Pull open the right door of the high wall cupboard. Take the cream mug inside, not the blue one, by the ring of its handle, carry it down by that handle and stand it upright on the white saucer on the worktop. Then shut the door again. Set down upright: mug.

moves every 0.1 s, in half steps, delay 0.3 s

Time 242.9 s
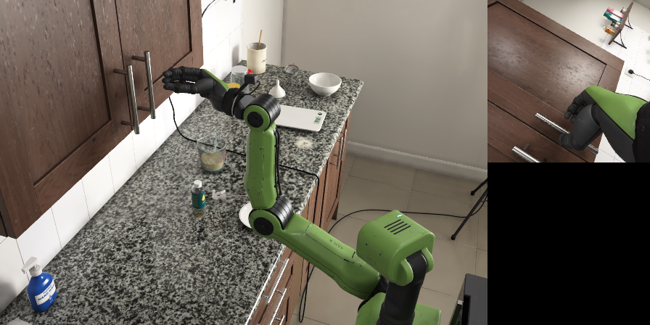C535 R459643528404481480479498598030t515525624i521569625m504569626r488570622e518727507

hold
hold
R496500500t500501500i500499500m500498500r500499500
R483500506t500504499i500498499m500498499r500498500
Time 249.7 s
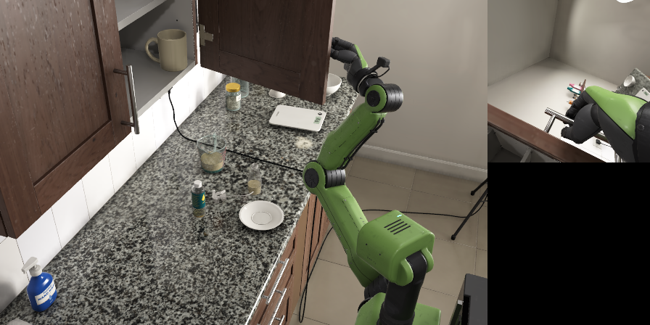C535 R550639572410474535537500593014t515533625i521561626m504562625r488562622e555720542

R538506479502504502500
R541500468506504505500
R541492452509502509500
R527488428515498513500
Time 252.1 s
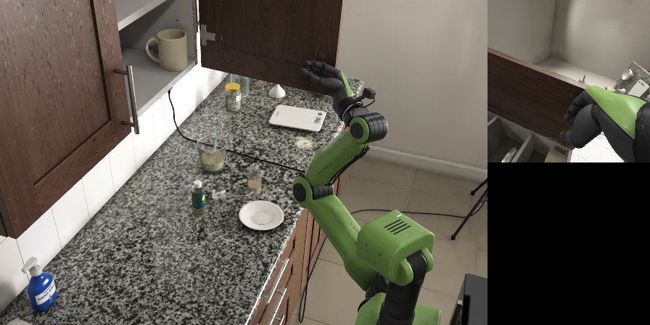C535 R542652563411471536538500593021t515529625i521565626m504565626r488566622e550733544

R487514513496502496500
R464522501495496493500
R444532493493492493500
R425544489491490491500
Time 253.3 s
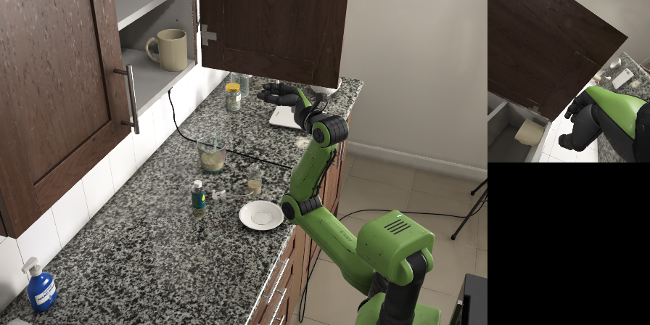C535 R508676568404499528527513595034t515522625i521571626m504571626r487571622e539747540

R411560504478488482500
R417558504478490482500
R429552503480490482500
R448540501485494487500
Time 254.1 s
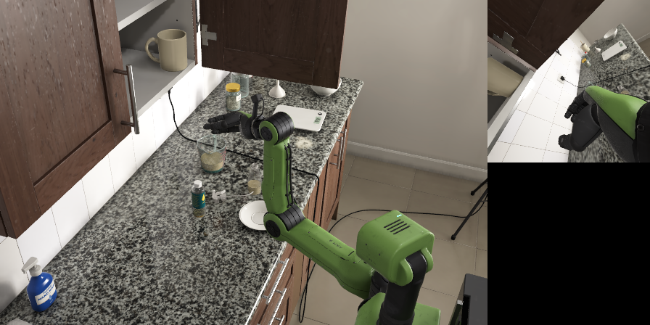C535 R477699569404525511519533593034t515522625i521571626m504571626r487571622e529751531

hold
R500498500
R500494500
R500484500e500484500
R500472498e500474500
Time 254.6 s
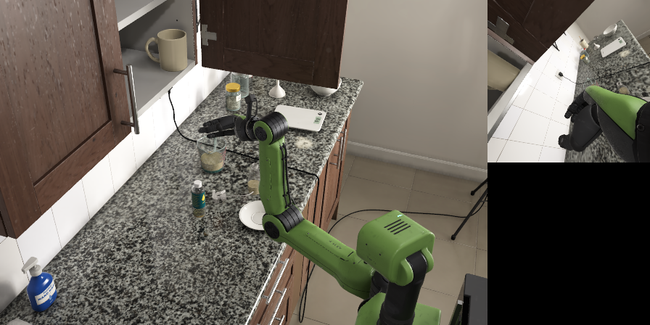C535 R476700569404527509519534592034t515522625i521571626m504571626r487571622e528751531

R500462498e500464500
R500456498e500456500
R500446500e500446498
R500444500e500444498
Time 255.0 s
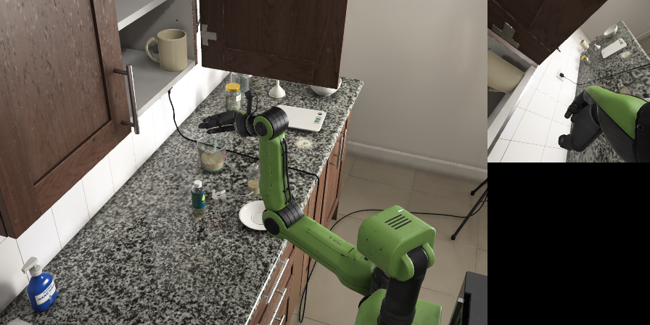C535 R476694569404527509519534592034t515522625i521571626m504571626r487571622e528746531

R500446498e500448498
R498450498e500450500
R498452500e500452500
R500454500e500456500
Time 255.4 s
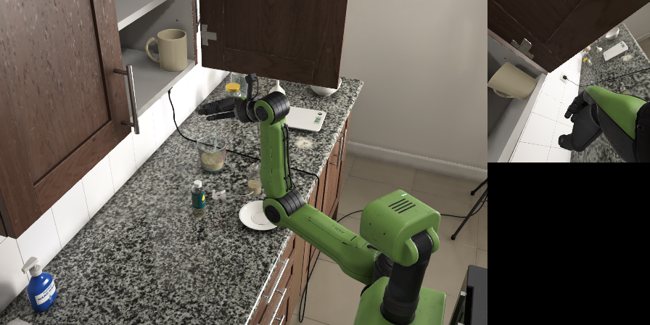C535 R476683569404527509518535592034t515522625i521571626m504571626r487571622e528735531

R500456498e500456500
R500452498e500452500
R498452498e500452500
R500450500e500452500
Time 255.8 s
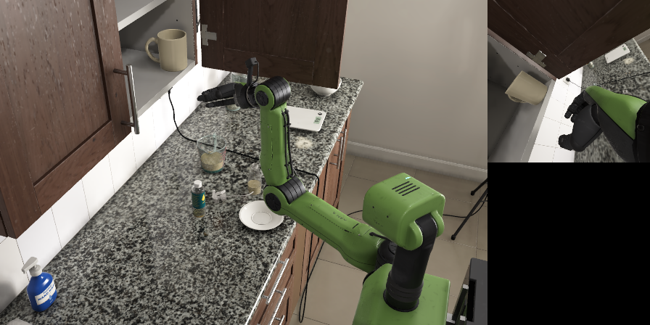C535 R476672569404527509518535592034t515522625i521571626m504571626r487571622e528725531

R500454500e500456500
R500452500e500452500
R500454498e500454500
R500452498e500452500
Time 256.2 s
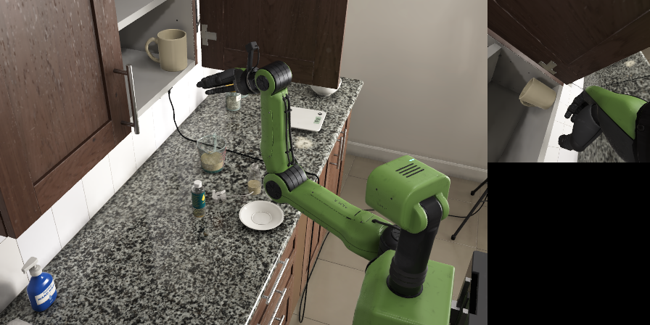C535 R476662569404527509518534592034t515522625i521571626m504571626r487571622e528715531

R498452498e500454500
R498456500e500458500
R500466500e500466502
R500478500e500478502
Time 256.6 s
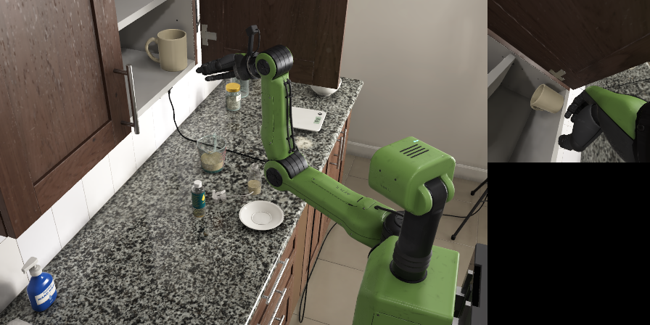C535 R476652569404527509518535592034t515522625i521571626m504571626r487571622e528705531

R500490500
hold
R500498500
hold
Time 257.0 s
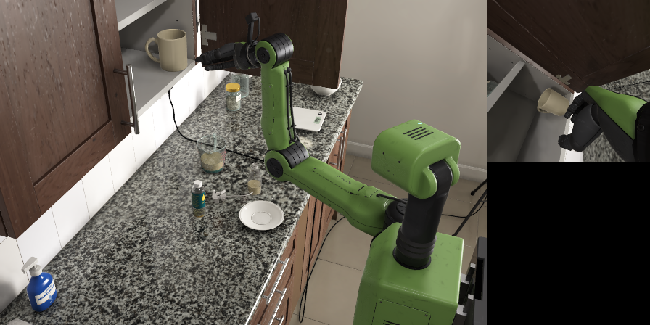C535 R476648569404527510519534592034t515522625i521571626m504571626r487571622e528700531

hold
R493506507506500499500i500501500r500501500
R488516517512500499500t500491500i500509500m500509500r500509500
R484520525516500500500t500483500i500517500m500517500r500517500
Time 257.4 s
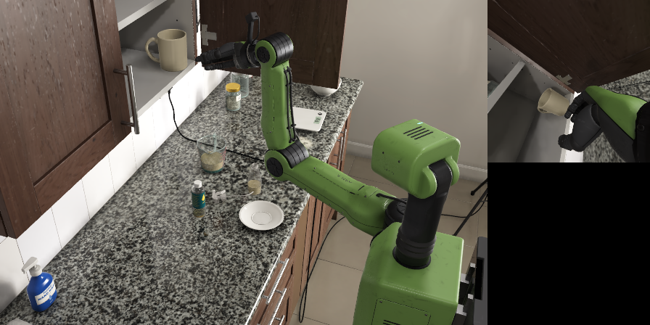C535 R476648569404527509519534592034t515522625i521571626m504571626r487571622e528700531

R481520526518500500500t500476500i500524500m500522500r500518501
R481518526518500502500t500475499i500526499m500526500r500524500
R481516526518500502500t500481498i500518498m500520499r500519499
R481516526518500502500m500512499r500514499
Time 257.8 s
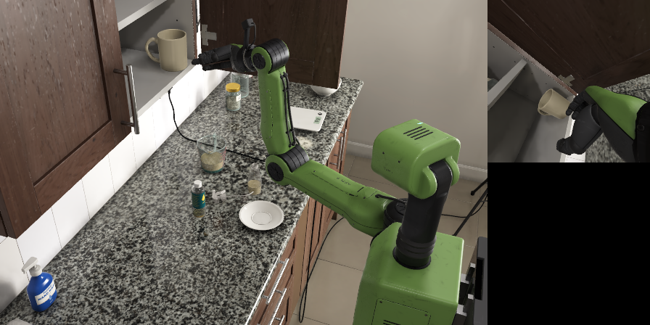C535 R473652574404526512518524595065t515507625i521587626m504587626r487587622e530705532

R481518526518500502500i500503499r500506499
R481520526518500502500
R481518526518500502500
R484516523516500502500
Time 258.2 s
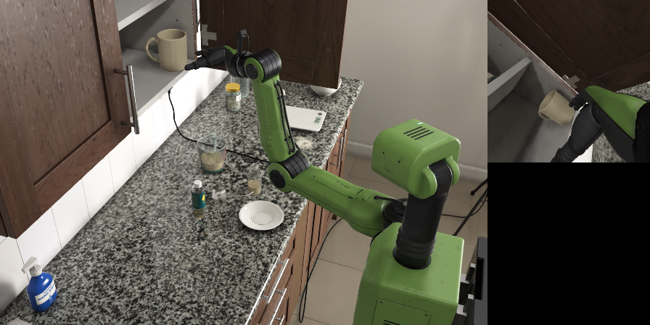C535 R468656580404523515518510598096t515489623i521605624m504606625r487607622e531712534

R488512517512500501500
R493508509
R498502504502500500500
hold
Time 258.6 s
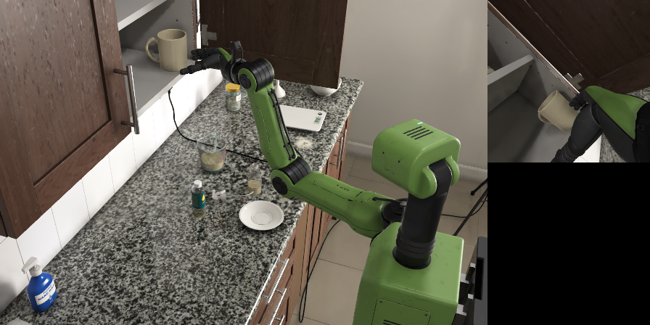C535 R465659585404521517518500598096t515488623i521606624m504606625r487607622e533717535

hold
hold
hold
hold
R500498500
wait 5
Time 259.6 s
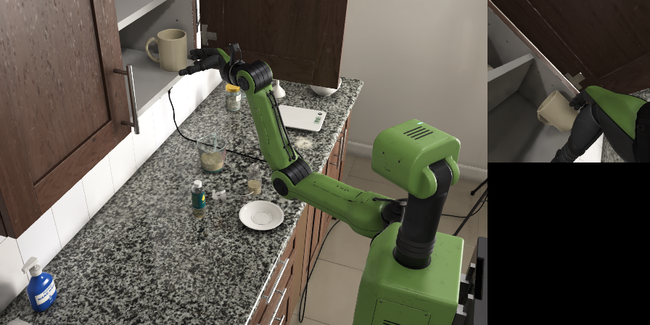C535 R465659585404521517518500598096t515488623i521606624m504606625r487607622e534717535

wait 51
R495500508
R491500515
R486500519
R486500521
R484500521
R482500520
R478500520502498500500
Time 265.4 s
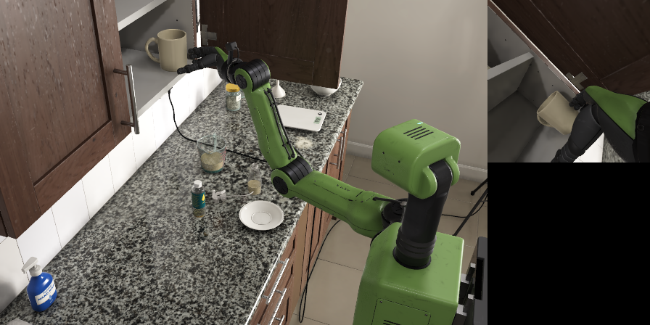C535 R463659588404521517518500598096t515488623i521606624m504606625r487607622e533715535

R476500520
R474502518500498500500
R472500515i501499501
R471500513500496500500i501498501
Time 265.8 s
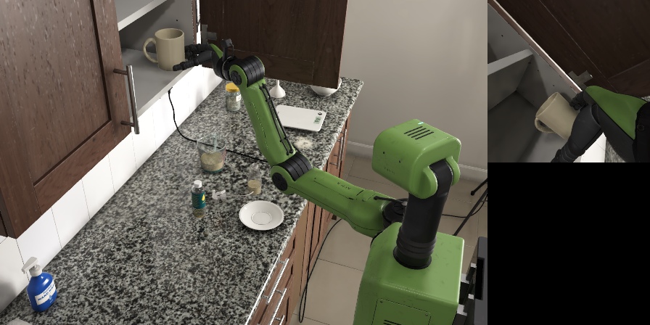C535 R459659593404521517517499599096t515488623i521607624m504606625r487607622e532712534

R471500509
R471500507500496500500i500497501
R471500507500496500500
R472498503500496500500
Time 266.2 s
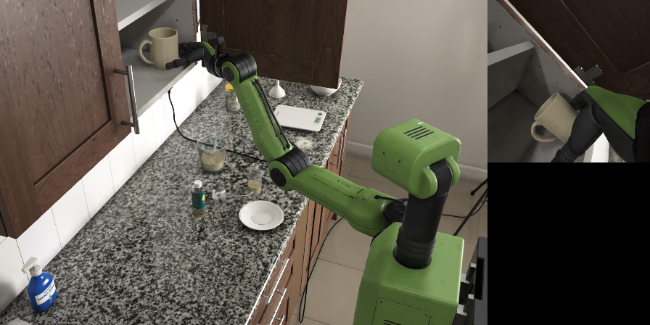C535 R452659596403521514514500599096t515488623i521606624m504606625r487607622e531707533

R472500501500496500500
R478500498i500501499
R488500497500498500500i500502499
R500498496
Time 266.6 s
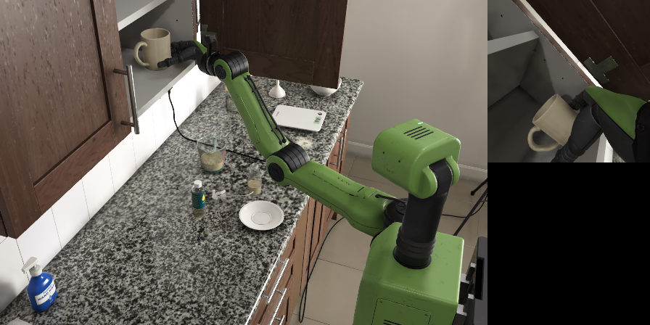C535 R447659598403521511512500599096t515488623i521603625m504606625r487607622e529702532

R513498493500502500500i500504499
R527496489500504500500
R542494482500506500500t500509501i500499500m500495500r500496500
R557492469494506499500t500517501i500489500m500488500r500488500
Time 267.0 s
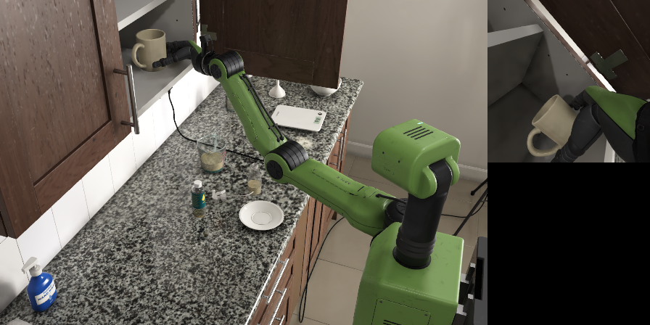C535 R446659597403521511511500599096t515488623i521602625m504606625r487607622e529703531

R562490458486506497500t500516501m500488500r500488500
R541488448476502494500t500513500i500492499m500488500r500488500
R515490445469498493500t500513500i500491499m500488500r500488500
R497490445465496493500t500514500i500487500m500488500r500488500
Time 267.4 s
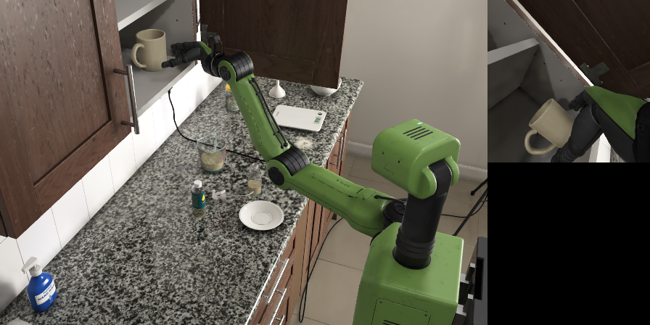C535 R456658592403521514515503599082t515500624i521596627m504598625r487599622e531709533

R495490451467496491500t500514500i500487500m500488500r500488500
R497492466475498492500t500510500i500487500m500488500r500488500
R500494476482498494500t500502500i500488500m500488500r500488500
R499498488490500497500t500501500i500495500m500495500r500495500
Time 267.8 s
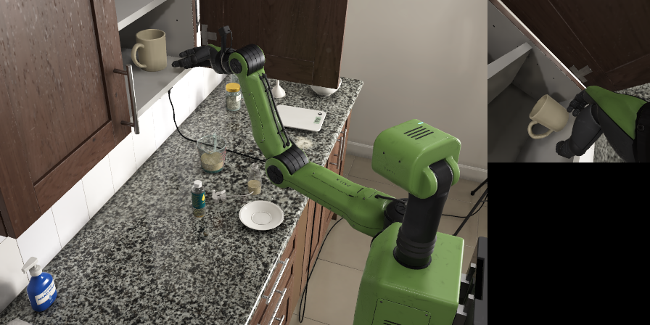C535 R459656581405529508515524596052t515516624i521583625m504584625r487584622e527702530

Rt500502500i500496500m500495500r500495500
hold
Rt501501500m500499500
R500498500t500501500m500499500
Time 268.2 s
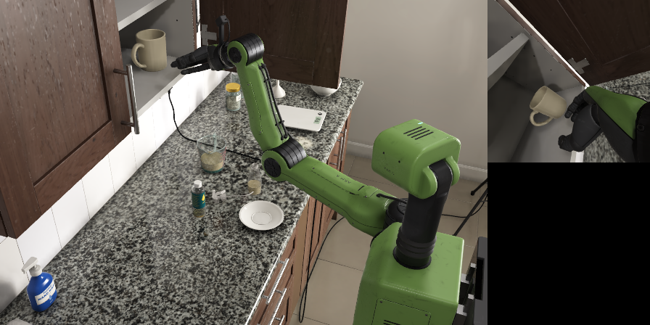C535 R459656577405532504515534593035t515522624i521571625m504572625r487573622e526698529

R500488498t501505499i500497500m500498500e498490498
R500472498t500499500i500501500m500499500e498474500
R500456498t500499500i500501500e500456500
R500452500t500498500i500501500e500450500
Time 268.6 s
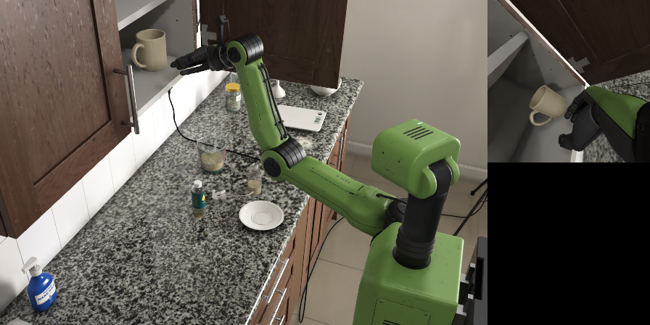C535 R459655577405532504515534593030t515525624i521569625m504570625r487570622e526697528

R500450500e500448500
R500458500e498458498
R500474500
hold
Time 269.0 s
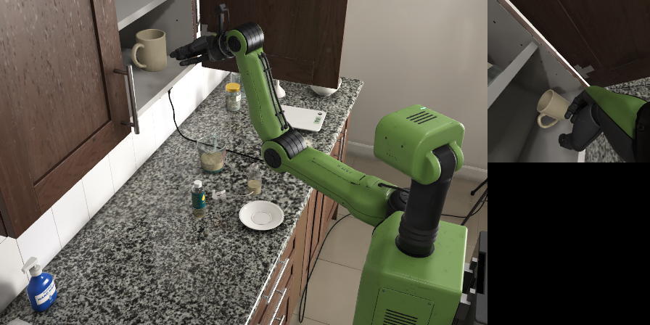C535 R459646577406533504515534593030t515524624i521570625m504569625r487570622e526687529

hold
R482494502516490496500
R462490502535480489500
R443490505554474485500
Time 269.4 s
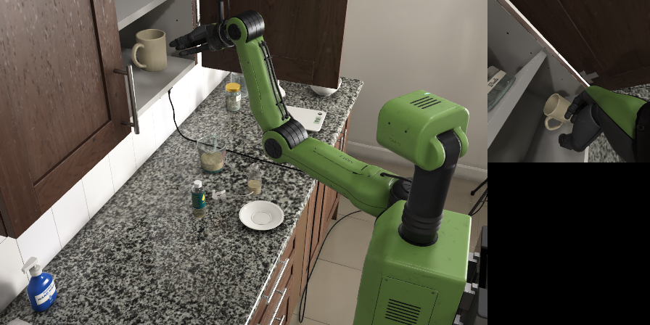C535 R459642577406533504515534593030t515524624i521569625m504569625r487570622e526684529

R433492506568470482500
R429496507576470479500
R431498508581474475500
R433500508581476473500
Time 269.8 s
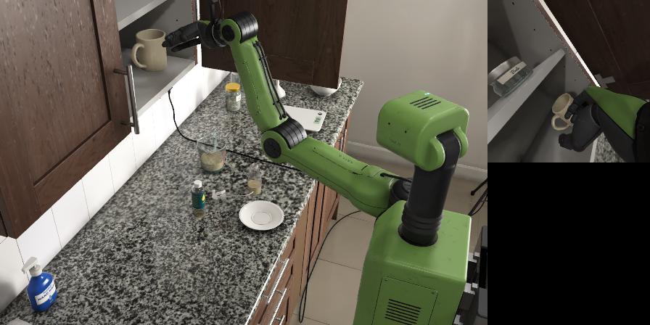C535 R450640578408540500502505600030t515524624i521569625m504569625r487570622e525683527

R435504508579480469500
R439514510578484465500
R445522513576486463500
R453532514568490464500
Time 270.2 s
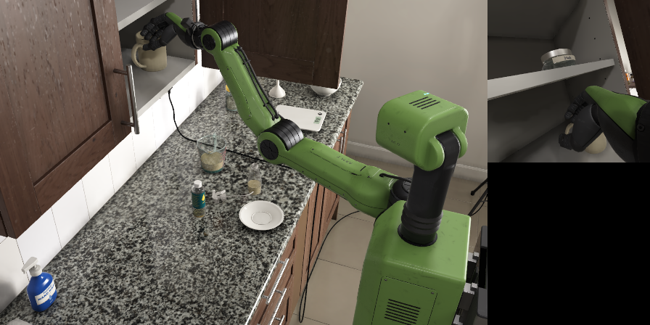C535 R434641580418556513477447581030t515524624i521569625m504569625r487570622e523680523

R463538513558492465500
R475540512539494472500
R487538507520496478500
R498534500504498482500
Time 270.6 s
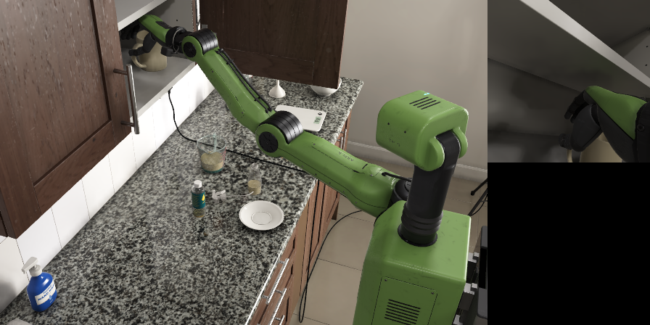C535 R425647583431563534456425550030t515524624i521569625m504569625r487570622e522672521

R507528495494498483500
R515514487488498483500
R524504482486500481500
R528496481489500485500
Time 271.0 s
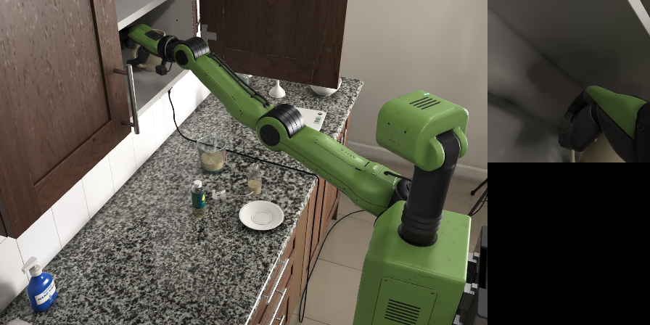C535 R424655584441570540442429540030t515524624i521569625m504569625r487570622e523669520

R528496483493502489500
R532500483
R536500483500504498500
R540502486500504500500
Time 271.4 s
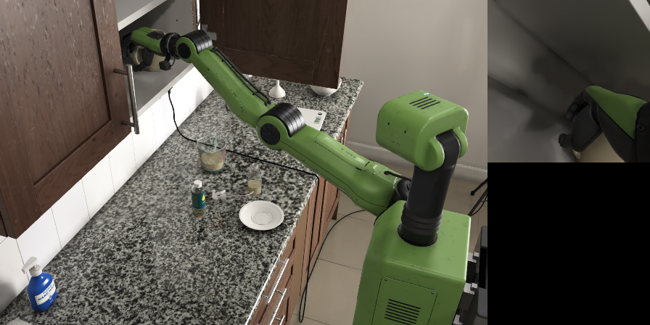C535 R429656581449579535435438544030t515524624i521569625m504569625r487570622e522671520

R541500490500504500500
R541500492500504500500
R541500496498504500500r500499499
R540500502498506500500
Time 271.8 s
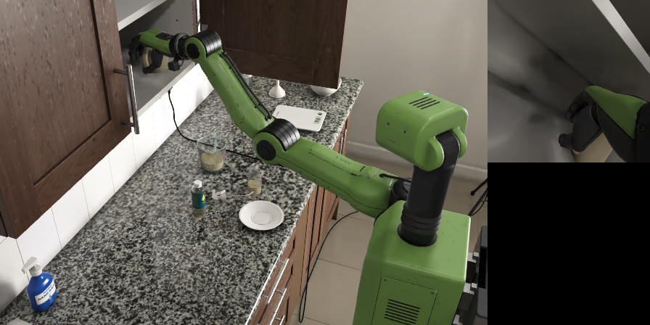C535 R436656578451579535435439546030t515524624i521569625m504569625r487570622e521684522

R540500506500506500500
R539500510500506500500
R539500514500506500500
R535496513500506500500
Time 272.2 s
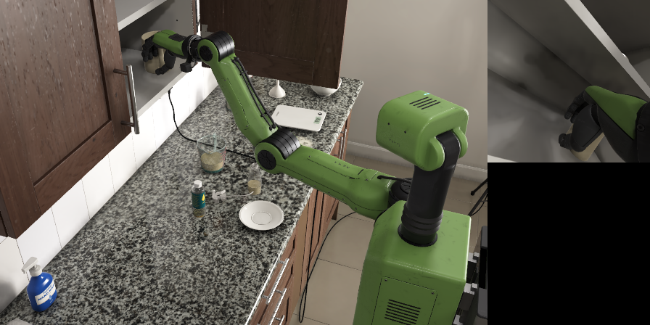C535 R445656577452579537437439549030t515524624i521569625m504569625r488569621e523690524

R531492509498506500500r500501501
R526482498494504501500
R525476490489506507500
R530474485474512518500
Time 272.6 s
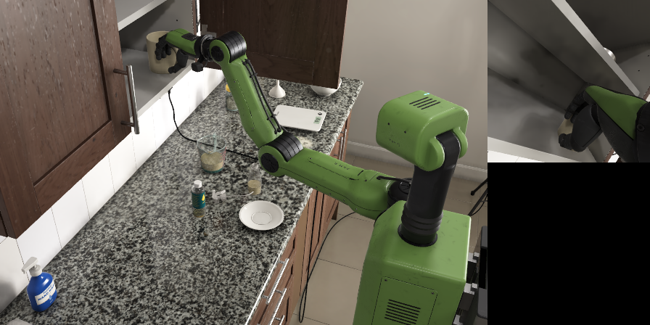C535 R453655580454579539440439552030t515524624i521569625m504569625r488569621e525692527

R535478487459518528500
R540484500446526535500
R541492512438532538500
R540500522434538540500
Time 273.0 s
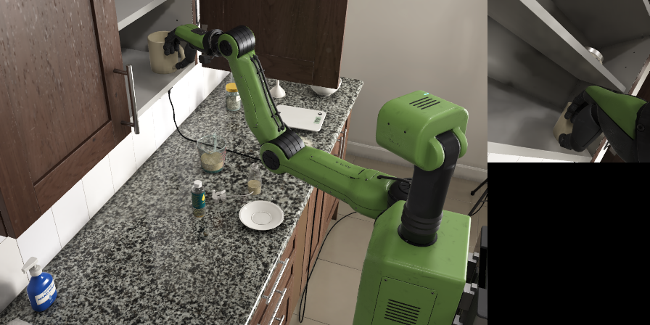C535 R459651577447580529452443567030t515524624i521569625m504569625r488570622e526691528

R538506528434540540500
R531512531436542540500
R525516532436544542500
R515520530438544542500
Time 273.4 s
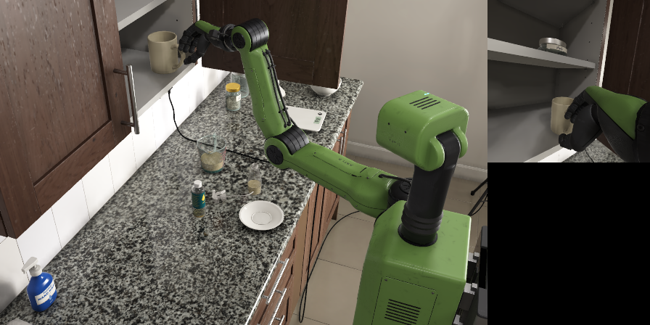C535 R466650580430571510486473595030t515524624i521569625m504569625r488570622e529690532

R506520527444542539500
R496518518455534532500
R493514511468524523500
R494508503483512512500
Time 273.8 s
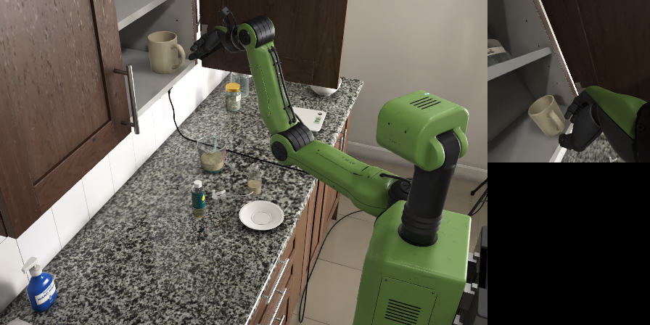C535 R469652585415553507516512598030t515524624i521569625m504569625r488570622e532690534

hold
R502500500500500500500
hold
hold
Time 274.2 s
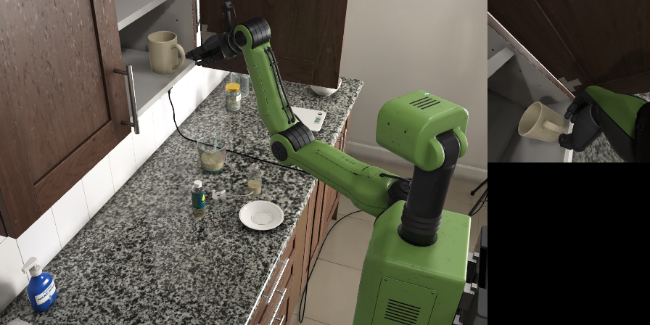C535 R468654588410542510526534590030t515524624i521569625m504569625r488570622e532690534

hold
R492500497500498500500t500499500r500499500
R484502495t500504500i500498500m500499500
R482500498500496500500t500501500i500499500
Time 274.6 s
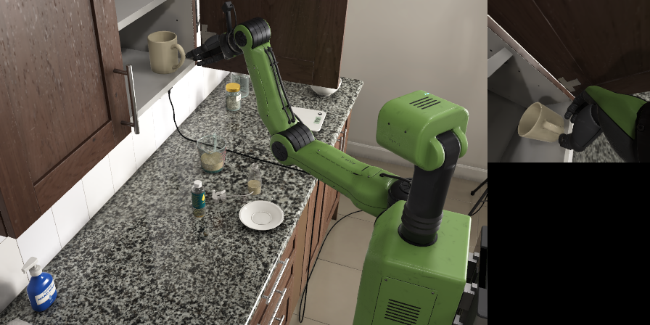C535 R468654588410542510526534590030t515524624i521569625m504569625r488570622e532690534

R484500504t500505499i500497499m500498499
R485500509500498500500t500499500i500501500m500499500
R487500511500498500500i500501500
R487498511m500501501
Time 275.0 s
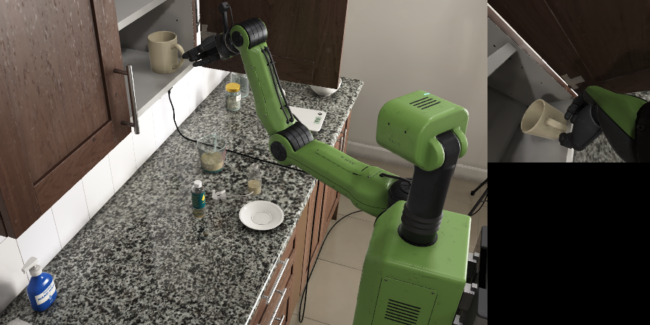C535 R465654588410542508525534591027t515526624i521568625m504568625r488569622e531689533

R487498509500498500500
hold
hold
R500500500
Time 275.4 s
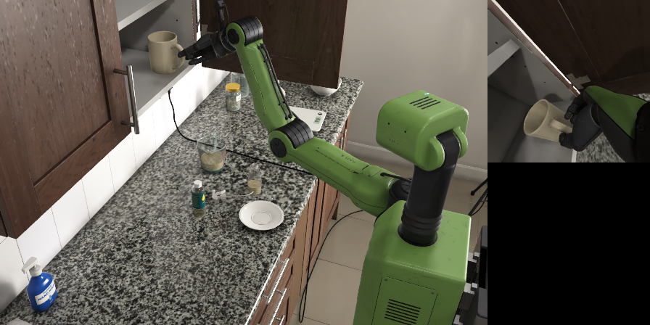C535 R462654590410543507523534591028t515526624i521568625m504568626r488569622e530686533

Rt500503501i500496501m500494500r500494500
hold
Rt500504500i500495500m500494499r500494500
Rt500499500i500493500m500494500r500494500
Ri500493500m500494500r500494500
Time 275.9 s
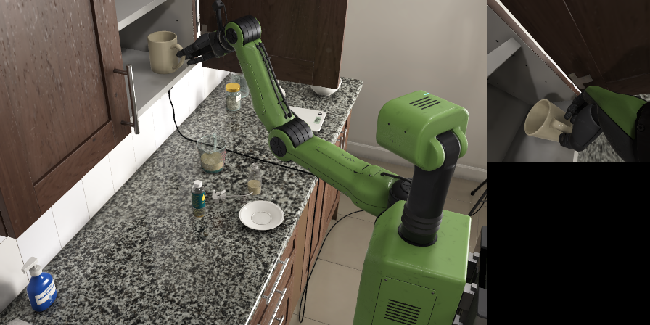C535 R461654590410543507523534591024t515526625i521566626m504564626r488565622e530686533

Ri500494500r500494500
Ri500493500m500501500r500494500
Ri500493499m500502499r500494500
Rt500503499m500499499r500494500
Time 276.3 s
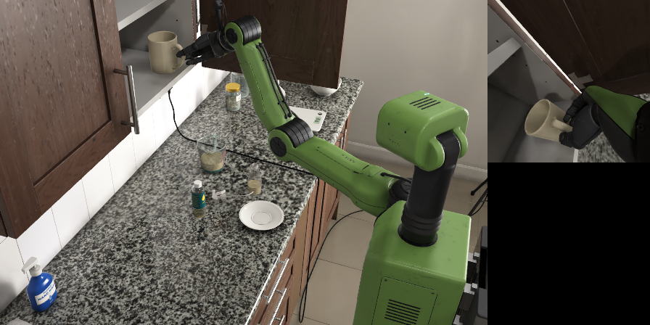C535 R461654590410543507523534591019t515526625i521559626m504559626r488559622e530686533

Rt501513497i500495497m500494498
Rt502522494i499492496m500492498
Rt503527491i499489494m500490496
hold
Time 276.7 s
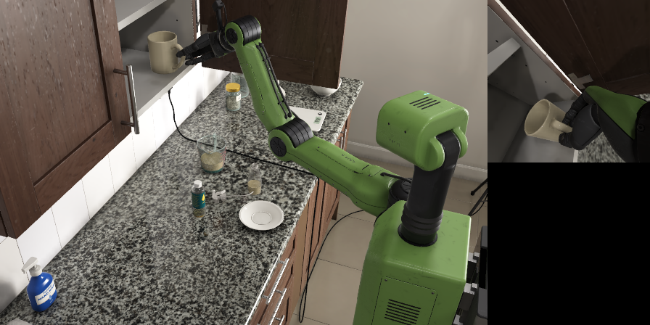C535 R461654590410543507523534591013t515527624i521551625m504559625r488551622e530686533

Ri500489495m501488495r500499500
hold
Rt503522492
hold
